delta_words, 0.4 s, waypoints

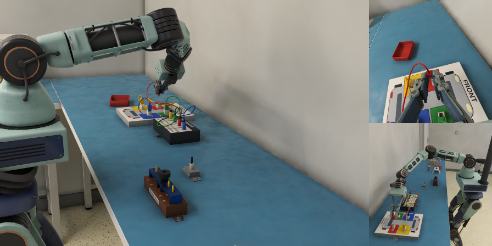R -91 370 1625, -28 66 70, 92 0 38, 13. Base. Camera 479, 1 30 95, 100 -2 0

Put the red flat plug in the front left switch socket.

R left 4 down 22 away 11 tipaway 0 close 13 B500500500
